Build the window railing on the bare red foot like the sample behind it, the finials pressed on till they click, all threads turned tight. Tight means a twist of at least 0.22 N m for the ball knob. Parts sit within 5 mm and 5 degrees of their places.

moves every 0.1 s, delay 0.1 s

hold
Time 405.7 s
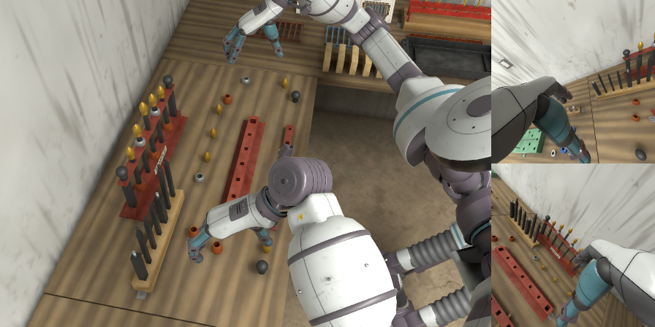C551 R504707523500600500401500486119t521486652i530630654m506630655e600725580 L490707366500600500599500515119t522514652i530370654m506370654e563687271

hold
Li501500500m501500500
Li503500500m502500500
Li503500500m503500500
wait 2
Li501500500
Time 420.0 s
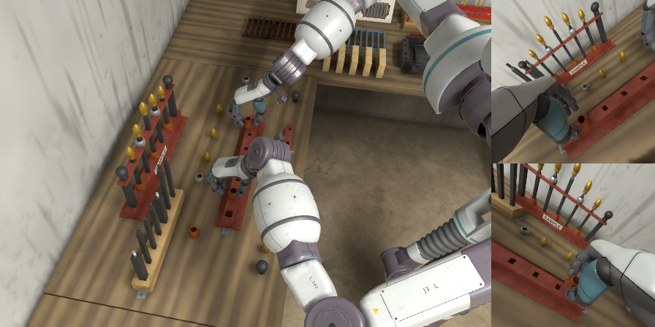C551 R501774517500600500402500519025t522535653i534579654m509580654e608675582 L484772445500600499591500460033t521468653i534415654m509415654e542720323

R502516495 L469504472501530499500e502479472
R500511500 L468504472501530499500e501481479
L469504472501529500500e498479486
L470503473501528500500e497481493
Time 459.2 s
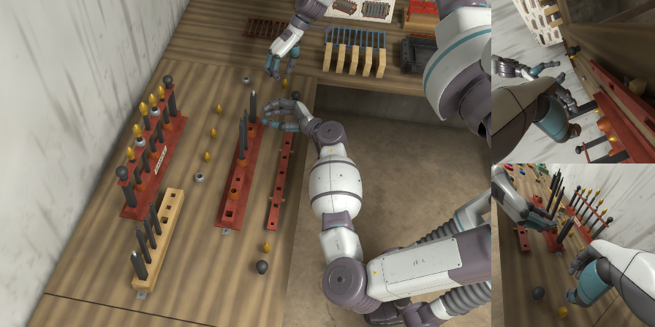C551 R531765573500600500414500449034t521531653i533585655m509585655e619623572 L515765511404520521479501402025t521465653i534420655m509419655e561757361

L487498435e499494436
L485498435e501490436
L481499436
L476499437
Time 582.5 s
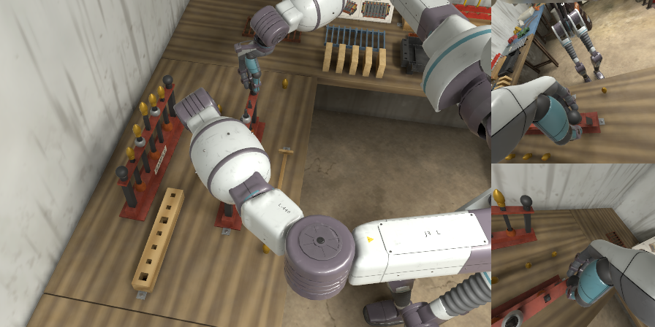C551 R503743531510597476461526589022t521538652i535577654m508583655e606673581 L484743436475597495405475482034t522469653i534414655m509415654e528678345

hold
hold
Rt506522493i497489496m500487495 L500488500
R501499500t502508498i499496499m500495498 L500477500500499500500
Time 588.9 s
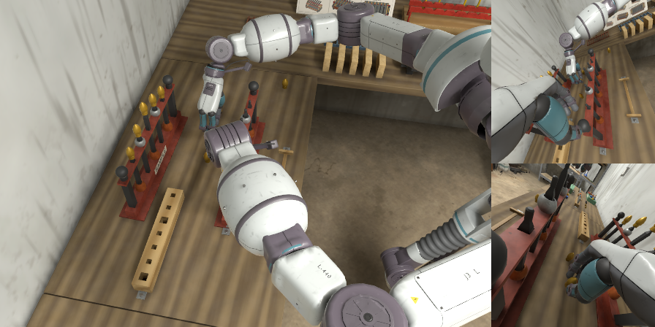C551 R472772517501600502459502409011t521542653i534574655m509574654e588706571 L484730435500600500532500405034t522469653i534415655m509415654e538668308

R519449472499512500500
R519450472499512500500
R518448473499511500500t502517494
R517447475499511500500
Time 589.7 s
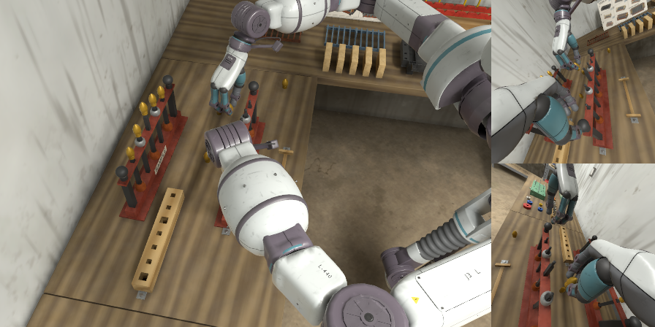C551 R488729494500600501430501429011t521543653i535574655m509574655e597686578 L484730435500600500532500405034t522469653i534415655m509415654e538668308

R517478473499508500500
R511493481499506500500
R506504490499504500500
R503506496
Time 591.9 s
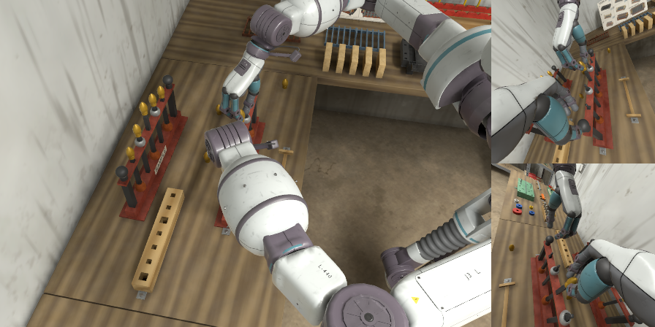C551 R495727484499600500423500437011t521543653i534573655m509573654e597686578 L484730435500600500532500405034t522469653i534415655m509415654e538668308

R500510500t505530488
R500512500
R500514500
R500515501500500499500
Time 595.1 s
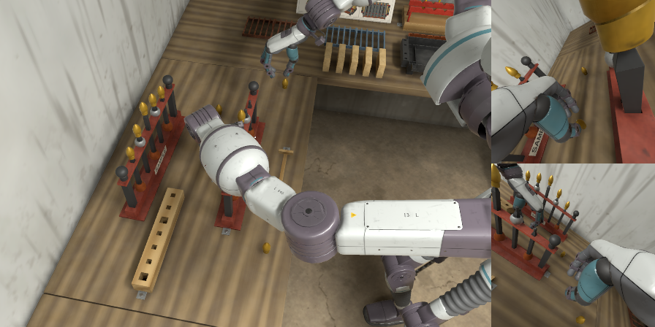C551 R527749555501600500401501516025t521536654i534581655m509581654e648634576 L466774493501600499531499405024t521464653i534420654m509420655e531700374

R512540546501517500500
R512540544501517499500
R512538542501516499500
R509532536501514500500
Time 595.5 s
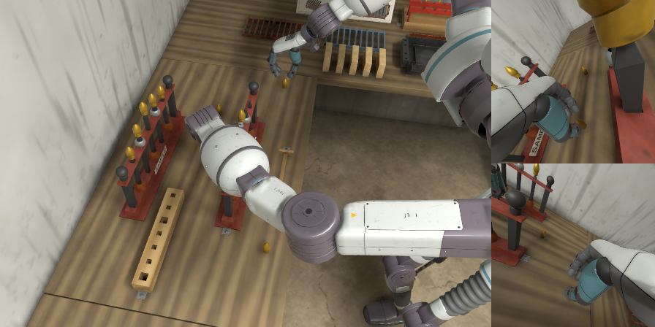C551 R534768576502600499409502542025t521536654i534581655m509581654e649644579 L466775493501600499531499405024t521464653i534420654m509420655e531701374

R507524528501510500500
R504514517501506500500
R501506507501503500500
hold
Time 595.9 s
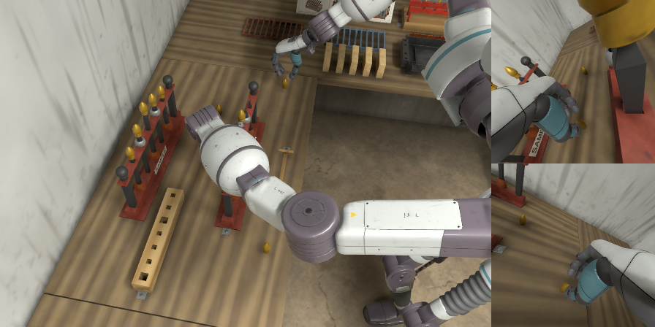C551 R536775585501600500414501551025t521536654i534581655m509581654e648648580 L466775493501600499531499405024t521464653i534420654m509420655e531701374

hold
hold
R500510499 L500511500
R500520499 L499521500
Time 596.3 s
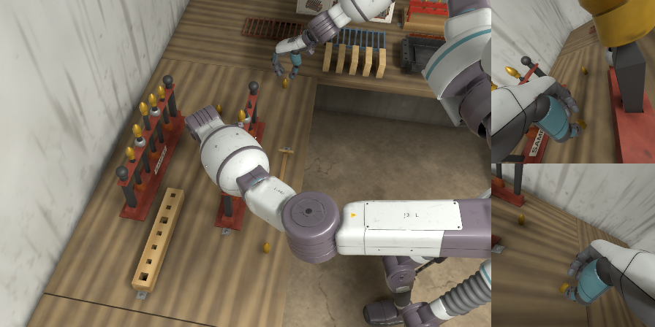C551 R536775585501600500414501552025t521536654i534581655m509581654e648648580 L466775493501600499531499405024t521464653i534420654m509420655e531701374

R499524500e495517504 L499525500e507524504
R499521500500499501500e496515503 L499520501
R500512500 L501513500
hold
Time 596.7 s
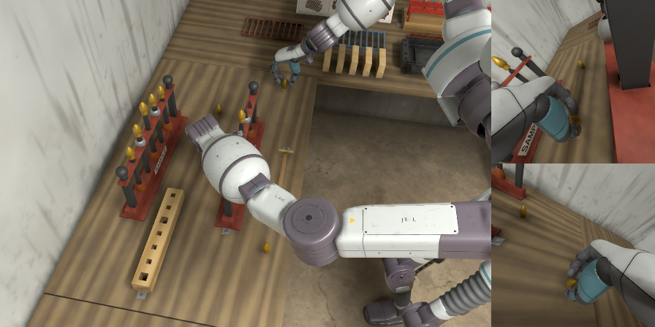C551 R536784584501600500414501551025t521536654i534581655m509581654e645654582 L465783493500600499531499405024t521464653i534420654m509420655e533709376

L501504499500499500500
R499501500
hold
Rt500502500i500498500m500499500 Lt500498500i500501500m500502500
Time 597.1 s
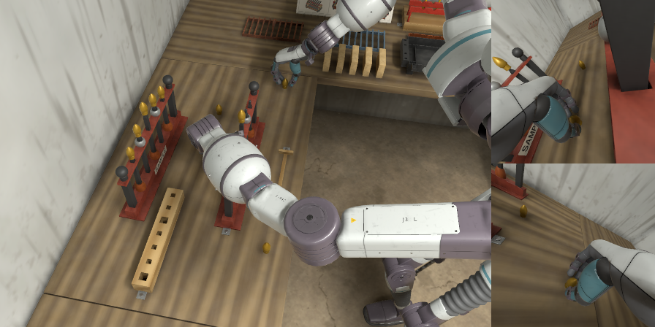C551 R536784584501600500414501551025t521536654i534581655m509581654e645654582 L466784493500600500532500405024t521464653i534420654m509420655e533709376

Rt500506500i500495500m500495500 Lt500495500i500504500m500505500
Lt500495500m500505500
Rt500505500i500495500m500495500 Lt500495500i500504500m500505500
Rt500500499i500495500m500495500 Lt500501500i500504500m500505500
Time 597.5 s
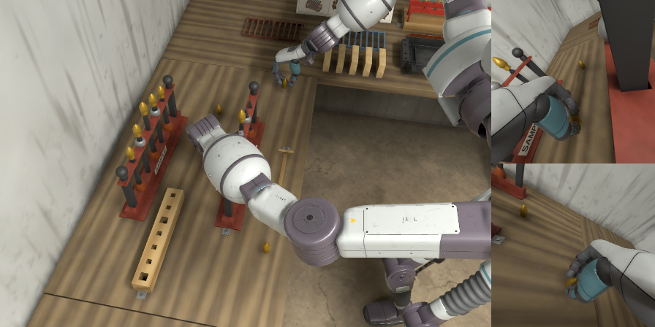C551 R536784584501600500414501551016t522540654i534576655m509576654e645654582 L466784493500600500532500405015t522460653i534424654m509425655e533709376

Ri500499500m500495500 Li500504500m500505500
Rt500508498i499497499m500498499 Li500505500m500500499
Rt501517496i499495498m499497498 Li500505500
Ri499495498 Li500505500
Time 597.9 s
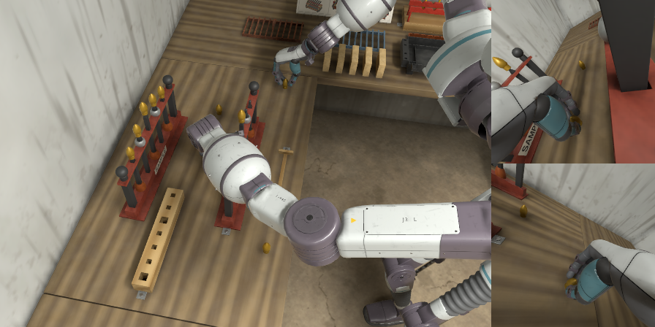C551 R536784584501600500414501551013t522542653i534574655m509575654e645654582 L466783493500600500532500405014t521462653i534429655m509427654e533709376

Rt501513496m499495497 Lt500495499i499501500m500503500
Rt501512496i498493498m500493497 Lt501490498i499501499m500506499
Rt501512496 Lt501489498
Rt501513496 Lt501489497i499504498m500505498
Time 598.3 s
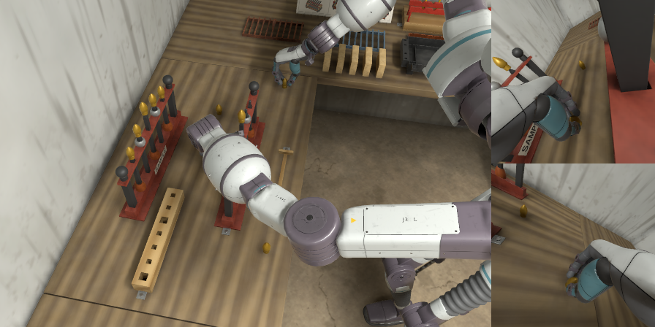C551 R536784584501600500414501551011t522543653i534574655m509575654e645654582 L466783493500600500532500405011t522460653i534429655m509428655e533709376

Lt501489497i499505498m499506498
Rt501514496 Lt501488496m499507497
Ri499492497m500493497 Li499505498
Rm500492497
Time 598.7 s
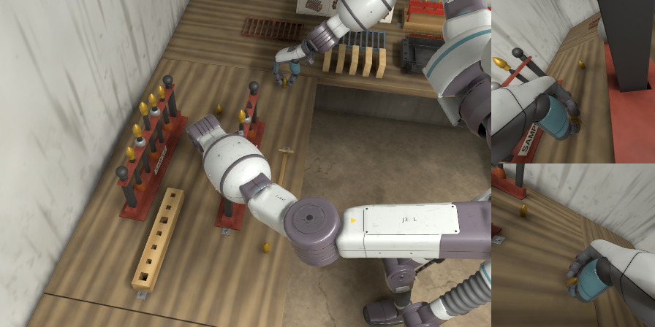C551 R536784584501600500414501551011t522543653i534574655m509575654e645654582 L466783493500600500532500405010t522459653i534429654m509428655e533709376

Rt501515496
hold
Rt501516495
R499499499
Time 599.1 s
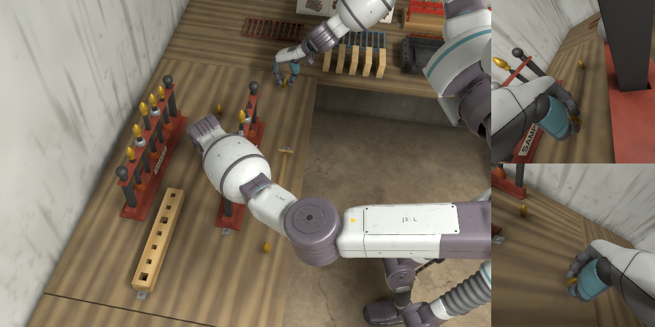C551 R536784584501600500414501551011t521543653i534574654m509575654e645654582 L466783493500600500532500405010t522459653i534430654m509428654e533709376

Rm499491496
Rt501517494i498492497
hold
Ri498491497
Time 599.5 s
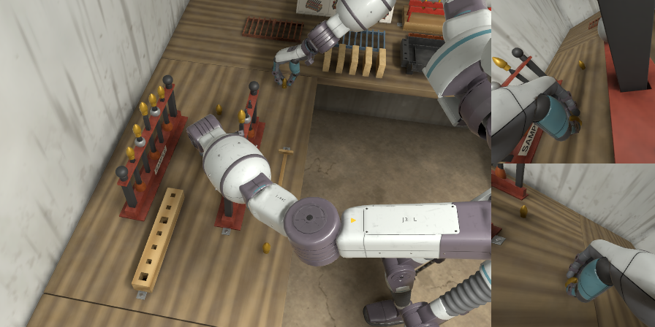C551 R536784584501600500414501551011t521544653i534574654m509575654e645654582 L466783493500600500532500405010t522459653i534430654m509428654e533709376

L501496498
L501481496
L504463490500498500500
L511452482500495500500t500487496i499506498m500508496e490470464
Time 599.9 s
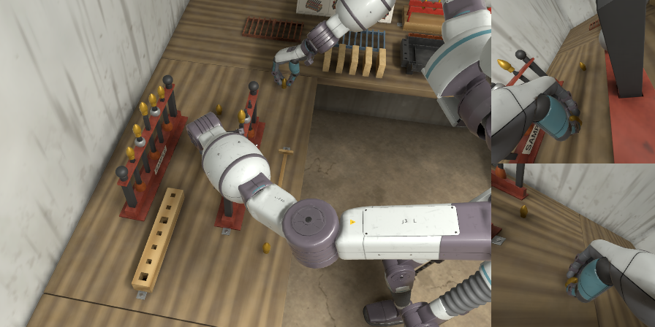C551 R535784584501600500414501551011t521544653i534574654m509575654e645654582 L466776491500600499533499406010t522459653i534430654m509428655e531705371

L517448476501493500500t500486496i498507498m500509496e491466454
L521445474501492500500t500484495e493463454
L521444475501490500500i498507497m499510495e495463459
L519443477501490500500t501484495e498463462
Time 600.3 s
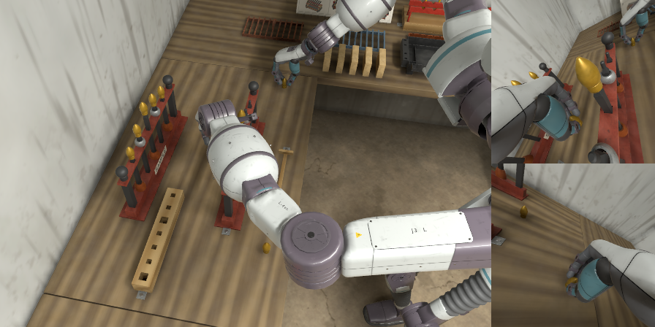C551 R535784584501600500414501551011t521544653i534574654m509575654e645654582 L474753481498600501544501410010t521459653i533430654m509428655e528689352

L519444477501490499500e500465467
L522446476500490499500e502466468
L526454477500491499500e504470469
L529466480500492500500
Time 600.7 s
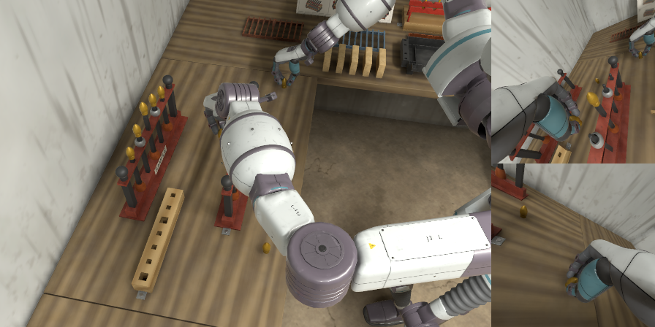C551 R535784584501600500414501551011t521544653i534574654m509575654e645654582 L483731471498600502557503418009t521459653i533430654m509428654e529675338

L525482485500494500500
L517499491500496499500
L508506496
L503505499
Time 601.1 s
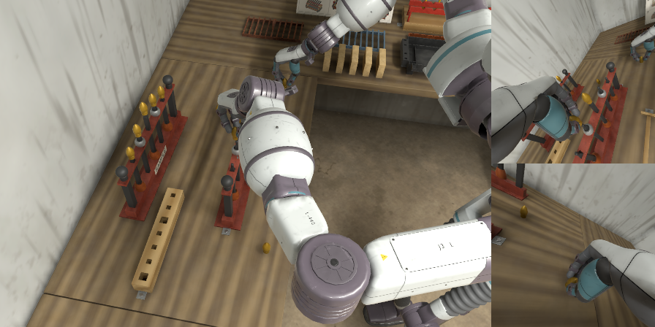C551 R536784584501600500414501551011t521544653i534574654m509575654e645654582 L491727467498600502562503422009t521459653i533430654m509428654e530672332

hold
hold
hold
L501501501
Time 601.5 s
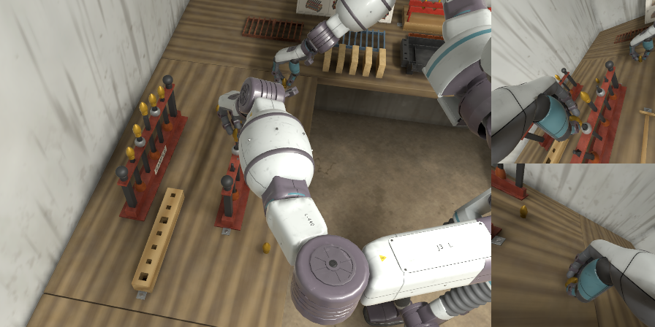C551 R535784584501600500414501551011t521544653i534574654m509575654e645654582 L491728467498600502562503422009t521459653i533430654m509428654e530673332

L500501502499500500500
L500503502
L500504501
L500505499
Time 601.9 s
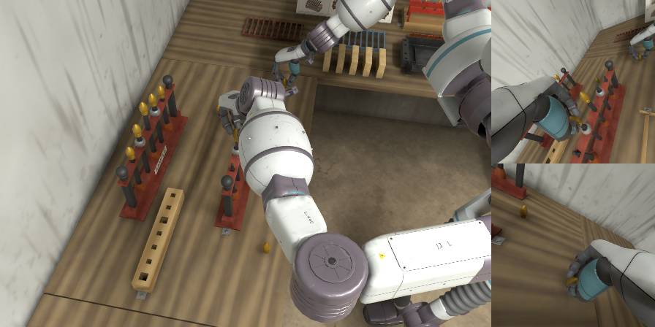C551 R535784584501600500414501551011t521544653i534574654m509575654e645654582 L491729467498600501562502422009t521459653i533430654m509428654e530673333

L500505499
L500506500
L500506500
Rt501516495m500490495 L500503500
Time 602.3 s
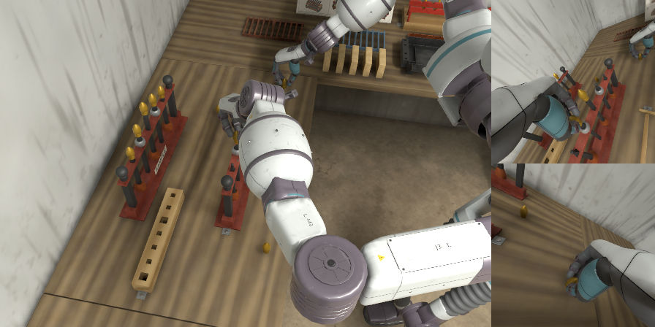C551 R535784584501600500414501551011t521544653i534574654m509575654e645654582 L491731467498600501562502422009t521459653i533430654m509428654e530675333

hold
hold
L501502500t501481494i499508498m499513494
L500504500t502472490i498512496m499516491
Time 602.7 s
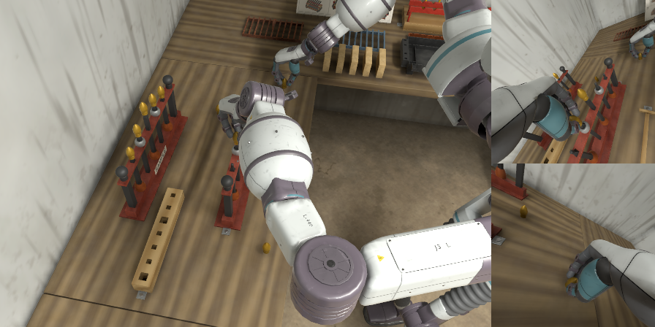C551 R535784584501600500414501551011t521543653i534574654m509575654e645654582 L491732467498600501562502422009t521459653i533430654m508428654e530675333

L500506500t503471489m499517491
L500507500t503470489i497513495m499518491e500501499
L500509499e500501499
L500511499
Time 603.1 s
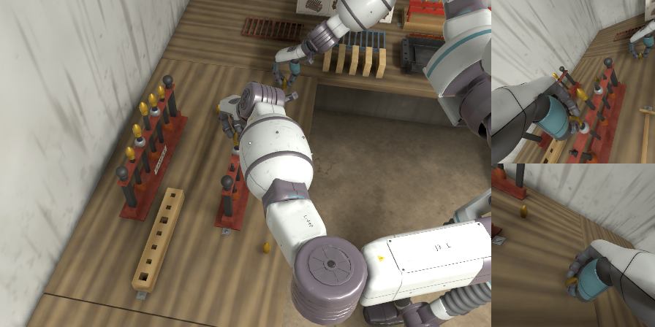C551 R536784584501600500414501551011t521543653i534574654m509575654e645654582 L491732467498600502562503422008t521458653i533431654m508428654e530675333

L500513499
R499501500 L499514500t504470488i497514494m500516492
L499515499
hold
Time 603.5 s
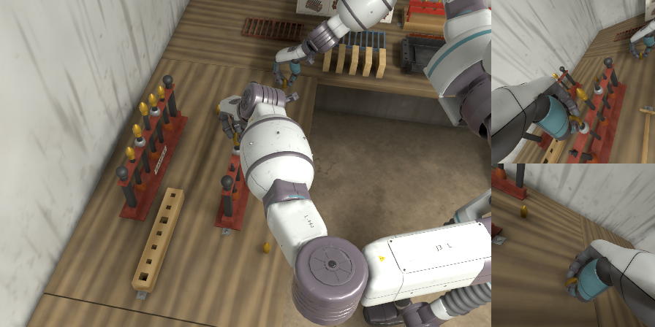C551 R536784584501600500414500551011t521543653i534574654m509575654e645654582 L491733467497600502562503422008t522458652i533430654m509428654e530675333

hold
hold
R498487498 L500508500t501484495i499508497m499509496
R497474494500499500500 L500501500500500499500t500501500i500501500m500501500
R493464481500497500500 L500500499i500499500m500499500
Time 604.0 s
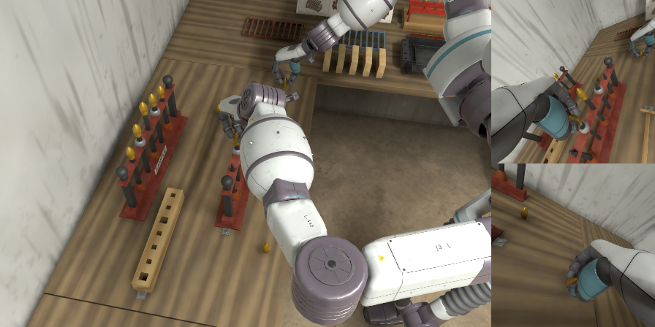C551 R536781583501600500414500551011t521543653i534574654m509575654e645653581 L491732467497600501562503422009t522458653i534430654m509427655e530675333

R490461467500496500500
R487459457500495500500e505490497 Lt500500499i499499500m500498500
R485460453500494500500e501494498 L500498500i499499500
R483460451500493500500e498495499 L500488501t500504500i500495500m500494500
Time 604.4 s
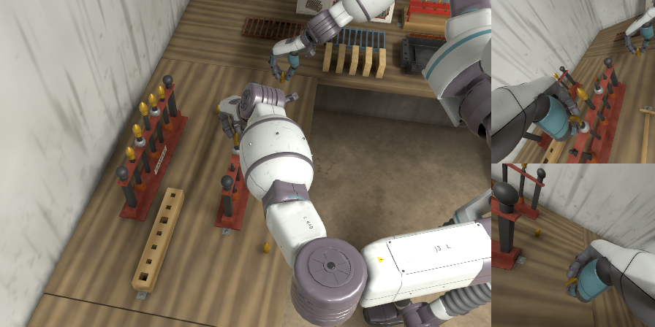C551 R530762566500600501410500544011t521543653i534574654m509575654e649647580 L491732467498600502562503422014t521460652i533428654m509425655e530675332

R483459452500493499500e495496500 L501478499t500507501i500491500m500492500
R485458452499493499500e494499501 L505476492t500505501m500494500
R486458452499493500500 L510481484t500502501i500496500m500498500
R485460450500493500500 L517492473t500499500
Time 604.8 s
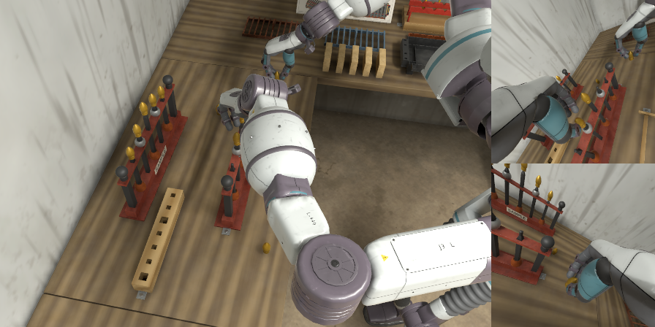C551 R523744546500600501406500535011t521543653i534574654m509575654e647646580 L493723464497600502562503422027t521466653i533419654m509418655e531670329

R481464449500494500500 L522504464e511499464
R472472450499493500500 L520519460
R464480453499493500500 L517531460499500499500
R461491460500493500500 L514543461
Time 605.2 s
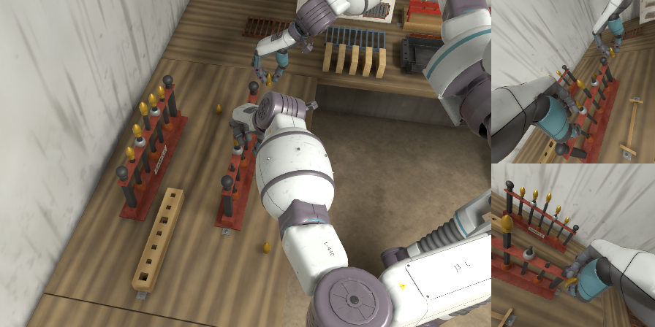C551 R513732525500600501403500526011t521543653i534574654m509575654e633654582 L502730448497600502562503422025t521465653i533419654m509419655e536674313

R464500468500494500500 L511547462499500498500e517524465
R475508479 L512549461e519524465
R487511489500498500500 L514546459499500499500e522524464
R496508496 L514545457499500499500e525524463
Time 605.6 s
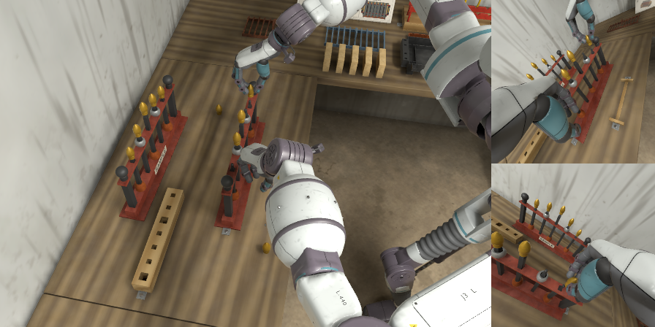C551 R501734515501600501402501520011t521543653i534574654m509575654e617666583 L507750432499600501562501422025t521465653i533419654m509419655e544684298

L511544458e526522466
R501501500500500501500 L508545460499500499500e525521470
L505542464499500499500e523518474
L503533471e519513480
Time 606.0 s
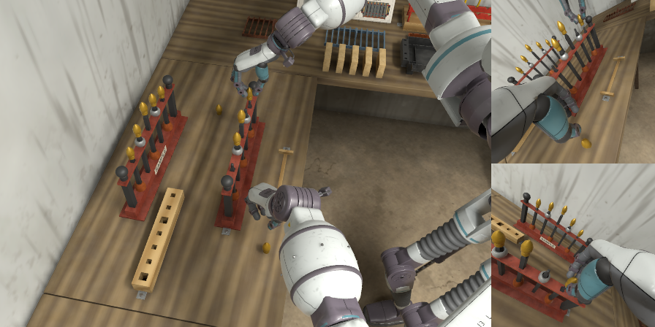C551 R501735515500600501402500519011t521543653i534574654m509575654e617666583 L511768415500600500562500422025t521465653i533419654m509419655e555693284

R500499500 L503523479499500499500
L501511490
L501505497
hold
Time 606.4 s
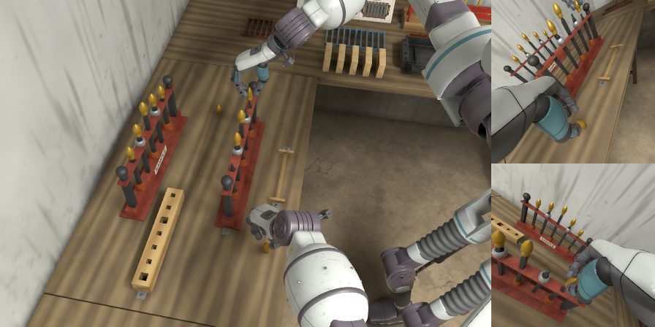C551 R501734515500600501402500519011t521543653i534574654m509575654e617666583 L512774409501600499562499422025t521465653i533419654m509419655e559696281

hold
R501501500 L500510500
R501502500 L500520500501500500500
R501503500 L501524500
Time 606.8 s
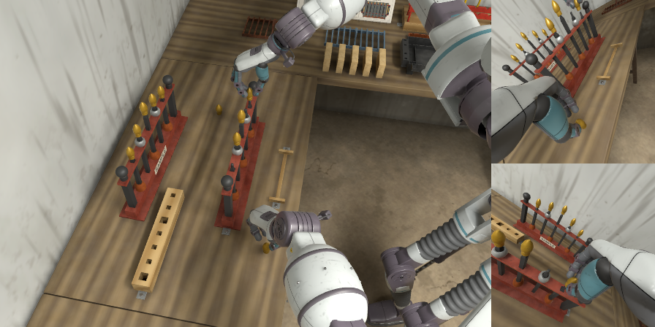C551 R502735515500600501402500519011t521543653i534574654m509575654e617666583 L512779409501600500562499422025t521465653i533419654m509419655e559699281

R500504500 L500520500
R500505500 L500513500
R500506500
R500505500
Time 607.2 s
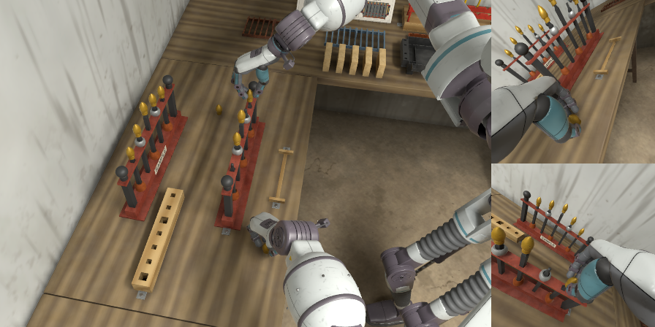C551 R502737515500600501402500519011t521543653i534574654m509575654e617666583 L512784409501600500562499422025t521465653i533419654m509419655e560702282

R500505500 L500499500
hold
hold
hold
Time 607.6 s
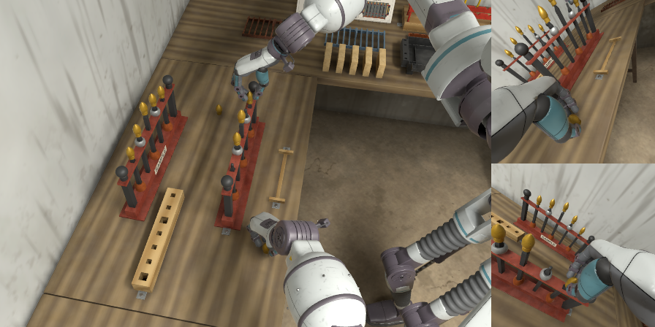C551 R502739515500600501402500519011t521543653i534574654m509575654e617666583 L512784409501600500562500422025t521465653i533419654m509419655e560702282

hold
R501500500
hold
R501500500
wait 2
R500502500
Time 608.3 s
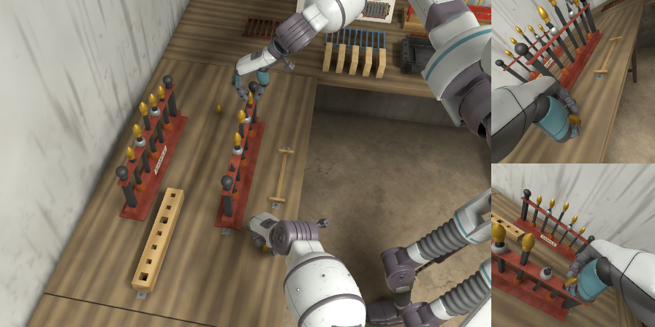C551 R502739515500600501402500519011t521543653i534574654m509575654e617666583 L512784409501600500562500422025t521465653i533419654m509419655e560702282

R500504500t502524491i498487496m499485493
R500506500t503529489i497485495m499483492
R500506500t503529488m499483491
R501508500500500499500
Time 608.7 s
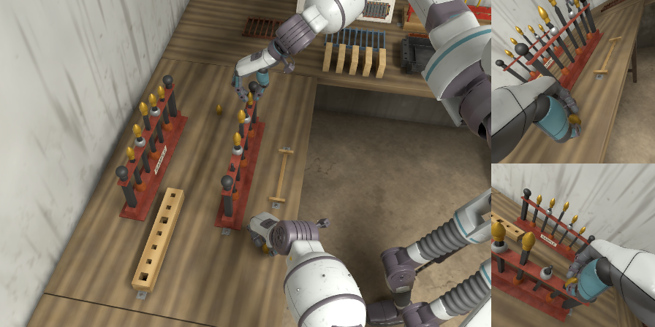C551 R502739515499600501402499519010t521544653i534573654m509575654e617666583 L512784409501600500562500422025t521465653i533419654m509419655e560702282

R500510500m498483491
R500512501
R501513501t504531487m499485494
R501513501
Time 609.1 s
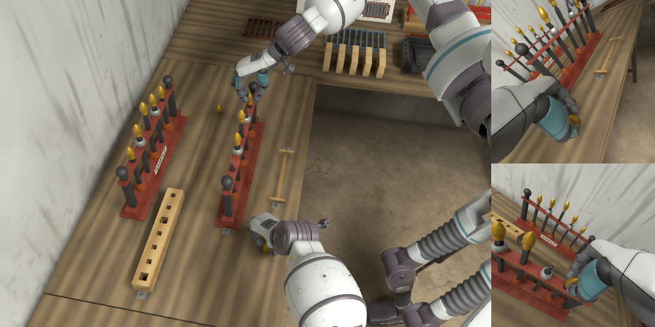C551 R502740515499600501402499519010t521544652i533573654m508575654e616666583 L513784409501600500562500422025t521465653i533419654m509419655e560702282

hold
hold
R500507500500500499500t503523492i498489496m499489496 Lt500499500i500501500m500502500
R501502500t501508498i499496499m500496499 Lt500496500i500504500m500505500
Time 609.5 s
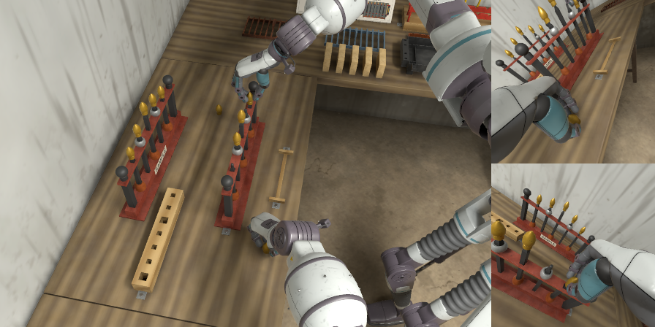C551 R502740515499600502402499519010t521544652i534574654m509575654e617666583 L513784409501600500562500422025t521465653i533420654m509419655e560703282

R500501500t500499500i499500500m500500499 Li500504500m500505500
R500501501500500500500i500501500m500501500 Lt500496500i500504500m500505500
Rt500500499m500501500 Lt500496500i500505500m500505500
Rt500500499i500501500m500501500 Lt500501500m500502500
